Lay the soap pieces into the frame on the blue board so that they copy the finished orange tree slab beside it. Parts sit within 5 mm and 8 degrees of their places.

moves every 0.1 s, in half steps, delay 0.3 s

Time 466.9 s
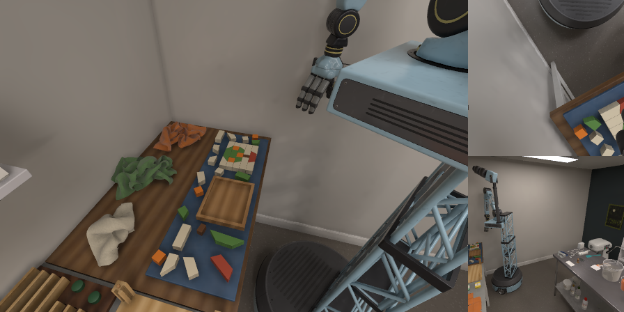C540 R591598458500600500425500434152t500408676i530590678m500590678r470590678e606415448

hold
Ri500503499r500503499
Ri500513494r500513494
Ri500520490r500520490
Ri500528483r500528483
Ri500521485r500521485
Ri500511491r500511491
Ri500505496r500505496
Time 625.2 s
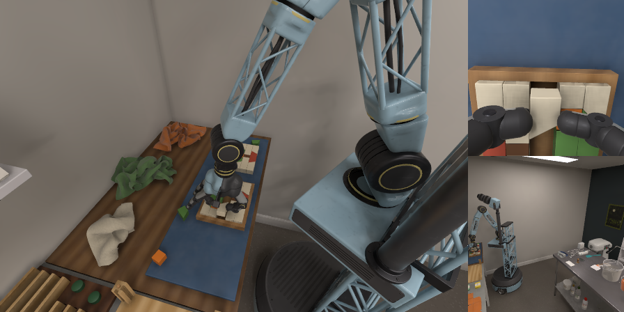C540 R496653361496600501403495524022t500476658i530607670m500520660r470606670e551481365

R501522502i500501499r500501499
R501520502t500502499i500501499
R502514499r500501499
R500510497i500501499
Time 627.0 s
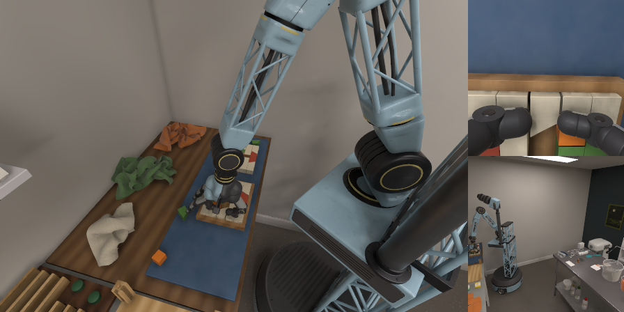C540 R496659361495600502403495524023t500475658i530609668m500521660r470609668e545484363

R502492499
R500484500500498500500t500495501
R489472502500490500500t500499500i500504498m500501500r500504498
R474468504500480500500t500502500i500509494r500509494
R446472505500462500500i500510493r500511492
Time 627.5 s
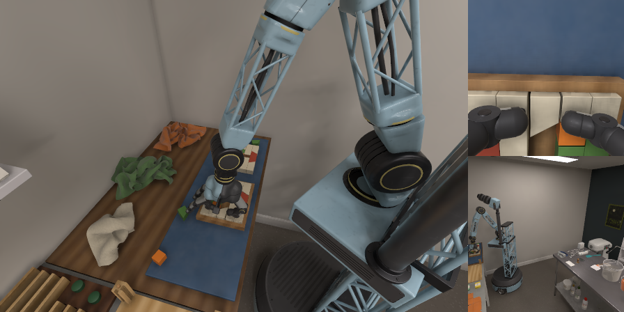C540 R496658360495600502403495524031t500471658i530609668m500525661r470609668e546484363

R423484506499442498500t500503500i500509493r500509493
R404498509499428498500i500507495r500507494
R399510512499424498500
R403516511500428500500i500503498
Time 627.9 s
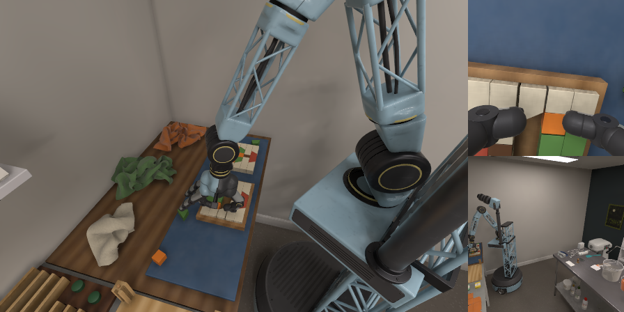C540 R490653361495600501401495510032t500470658i530617663m500525661r470617663e549483367

R413520510500434500500
R439518506500452500500r500501499
R463514503500472503500i500501499
R486508499500488503500
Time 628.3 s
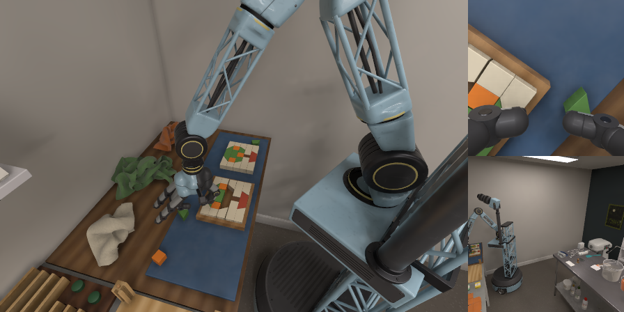C540 R470654362497600498409496459030t500472658i530624657m500526661r470624658e538491379

hold
hold
R501500502
hold
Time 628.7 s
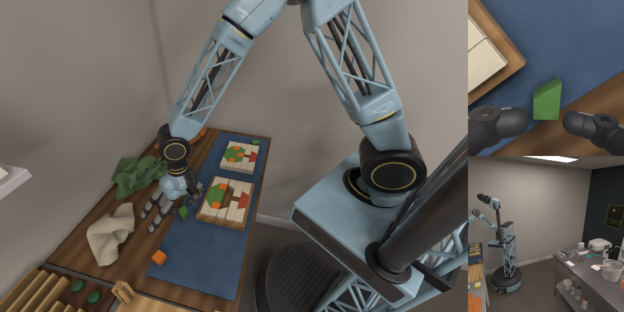C540 R461657363497600498422496438030t500472658i530623658m500526661r470624657e531497384

R500510500500502500500
R499522498500504500500
R499526498
R500522500
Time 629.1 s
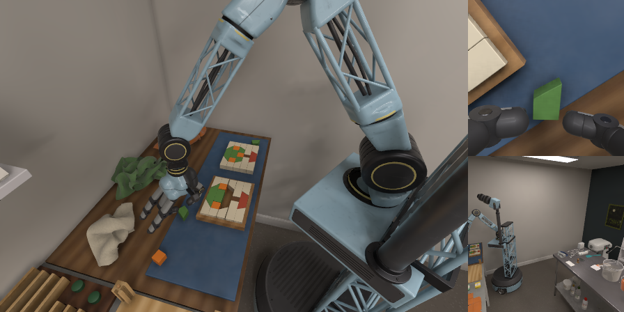C540 R461657363497600498422496438030t500472658i530623658m500526661r470625657e531497384

R500512500
hold
R500500500
hold
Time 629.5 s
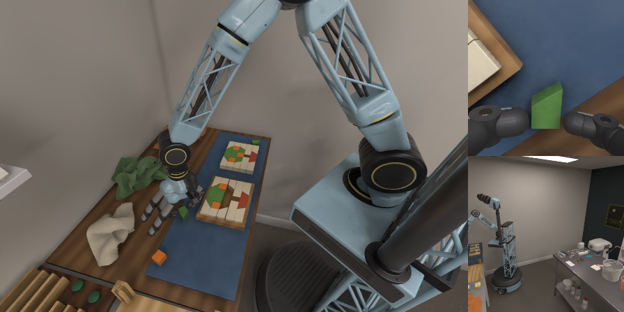C540 R461661363497600498421496439030t500472658i530623658m500526661r470625657e528499383

Rt500501499m500498499
Rt500505499m500495499
Rt500505500m500495500
Rm500495500
Rt500503500m500495500
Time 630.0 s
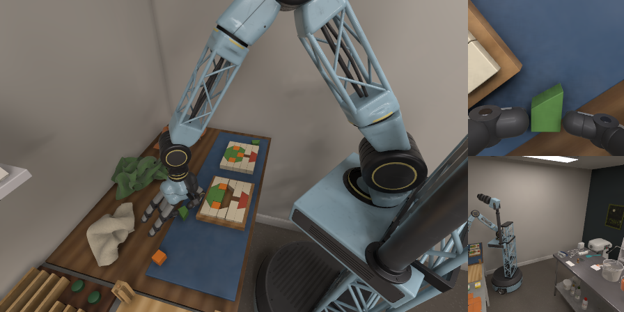C540 R461662363497600498421496439030t500472658i530623658m500525660r470625657e528499383

Rt500499499i500501499m500498499r500499501
Rt500500498i500498501m500497498r500495504
Rt500500499i500496503r500494505
Rt500502499i500497503m500497499r500494505
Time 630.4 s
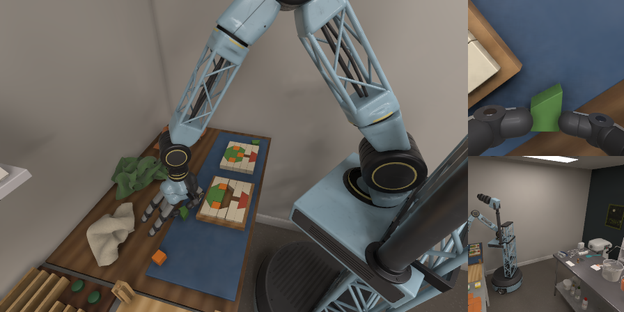C540 R461662363497600498421496439022t500476658i530623658m500521661r470625657e528499383

Rr500495504
Ri500501499r500494504
Rm500496499r500494504
R500488500t500503499i500498502r500495504
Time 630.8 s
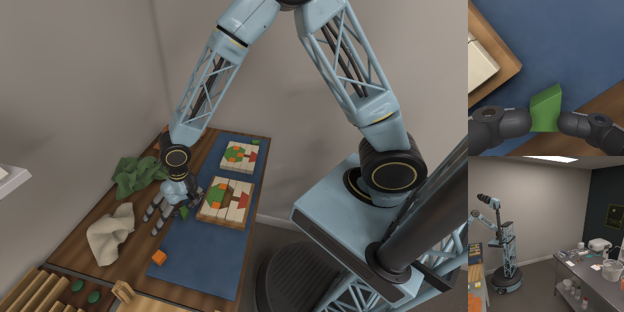C540 R461662363497600498421496439022t500475657i530616664m500520660r470619661e528499383

R501474502i500496503r500496503
R507456502500506500500i500495503r500495504
R518444503500512500500i500497502r500495504
R546448507500532500500i500496502r500496503
